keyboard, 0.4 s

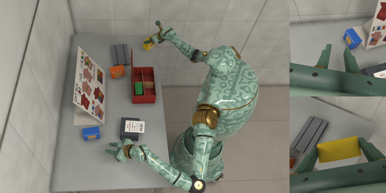R 114 1323 1392, -49 71 50, 70 -2 72, 95. L -108 1307 564, -78 53 34, 40 0 92, 31. Base. Camera 2352, 5 83 56, 100 -5 0

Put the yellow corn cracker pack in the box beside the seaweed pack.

R> a17 r16 s81 k1 q16 l2 x5
